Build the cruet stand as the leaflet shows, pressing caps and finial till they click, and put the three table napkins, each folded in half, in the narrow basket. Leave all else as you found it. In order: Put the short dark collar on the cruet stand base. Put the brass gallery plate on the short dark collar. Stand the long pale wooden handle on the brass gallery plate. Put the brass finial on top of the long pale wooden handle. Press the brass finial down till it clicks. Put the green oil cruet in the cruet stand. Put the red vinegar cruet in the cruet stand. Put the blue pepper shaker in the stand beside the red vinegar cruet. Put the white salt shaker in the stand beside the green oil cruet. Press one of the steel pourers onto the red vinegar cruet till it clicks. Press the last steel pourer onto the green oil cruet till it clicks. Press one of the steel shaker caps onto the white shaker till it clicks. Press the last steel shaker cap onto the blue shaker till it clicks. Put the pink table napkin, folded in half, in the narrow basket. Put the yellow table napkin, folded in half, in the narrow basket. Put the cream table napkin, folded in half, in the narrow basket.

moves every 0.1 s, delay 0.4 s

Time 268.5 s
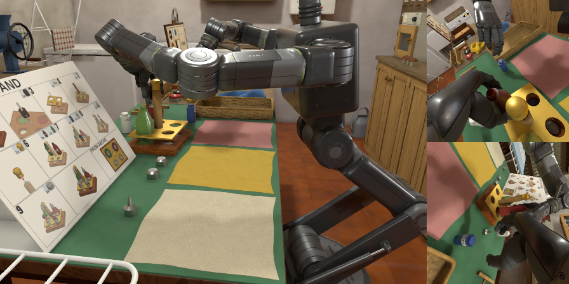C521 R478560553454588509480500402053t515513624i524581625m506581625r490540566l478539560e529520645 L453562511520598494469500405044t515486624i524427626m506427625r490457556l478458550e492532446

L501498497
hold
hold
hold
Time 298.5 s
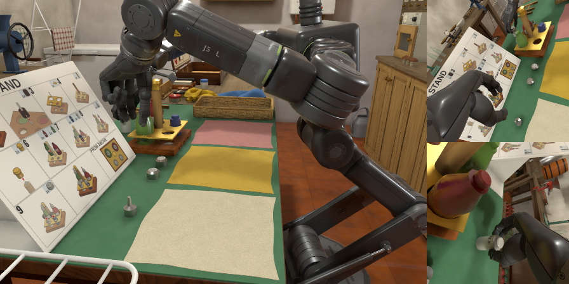C521 R425580524469593518450500414028t515525624i524567626m506567625r490541558l479541553e492521603 L461547411500600500566500425036t515479624i523428626m506428625r490460566l479461560e546529385

R511467508500499500500t502517495i499489497
R519473509500498500500
R528478510500497500500e513487519
R533482512500496500500e514488520
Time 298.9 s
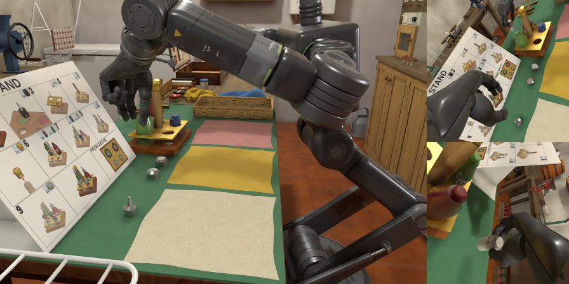C521 R425567525469593518450500413027t515525624i524567626m506566624r490542556l478542551e494515604 L461547411500600500566500425036t515479624i523428626m506428625r490460566l479461560e546529385

R535483512500496500500e515490521
R535486511500496500500e514494520
R535486509500496500500e515495519
R535489503500496499500e512493513
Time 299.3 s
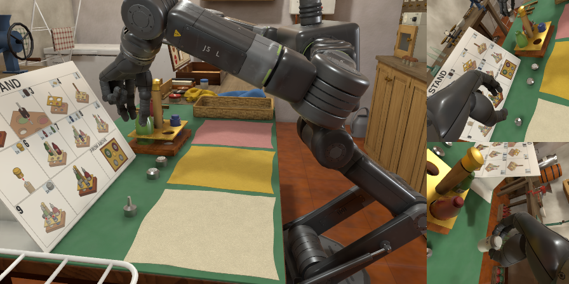C521 R431556528469593517452500412026t515525624i525567626m505566624r490543556l478542551e498509610 L461547411500600500566500425036t515479624i523428626m506428625r490460566l479461560e546529385

R534495493500496499500
R534498485500495500500
R533502482500495499500
R533502480500495499500
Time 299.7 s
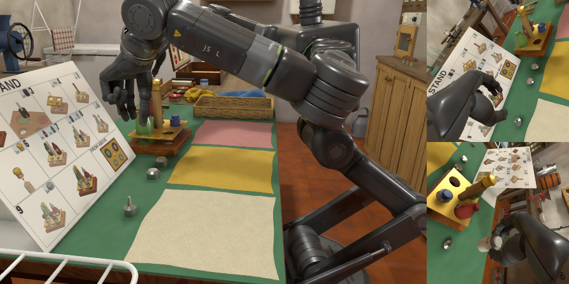C521 R448549533466593515458499409026t515525624i525567626m505566624r490543556l478542551e505506620 L461547411500600500566500425036t515479624i523428626m506428625r490460566l479461560e546529385

R534502480500495500500e496492489
R531502479500495500500e495491488
R526503477500495500500
R519504472499496500500m501495499
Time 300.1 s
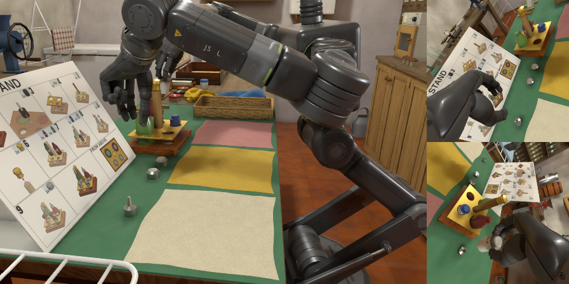C521 R462548528466593513464500407026t515525624i525567626m505566624r490543556l478542551e506503621 L462547411500600500566500425036t515479624i523428626m506428625r490460566l479461560e546528385

R509505468499496500500
R502505464499495500500
R500506463499495500500e485499465
R499506464499496500500
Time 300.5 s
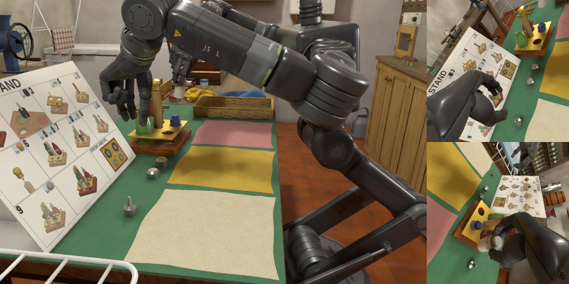C521 R475550518465593510471500404026t515525624i525567626m505566624r490543556l478542551e504500615 L461547411500600500566500425036t515479624i523428626m506428625r490460566l479461560e546529385

R497506466499497500500
R491509470499497500500
R482511478
R479515485
